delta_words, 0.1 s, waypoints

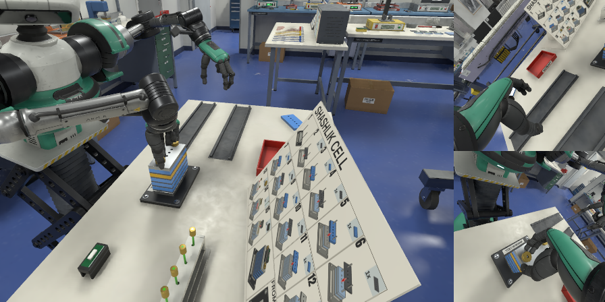R -163 374 545, 0 100 -1, -28 1 96, 30, tips 14 24 124, 24 69 126, 6 68 126, -10 41 59, -22 40 53. L -39 313 913, 0 100 -1, -84 1 54, 77, tips 15 -1 124, 24 -93 126, 6 -93 125, -10 -40 66, -21 -39 60. Base. Camera 496, 0 54 84, 100 0 0

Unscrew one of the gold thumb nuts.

R left 1 cw 50 open 1t500501500i500500500m500501500r500500505l501499504 L right 0 ccw 1 open 1t500500500m500500500r500500500l501500500 B500500500
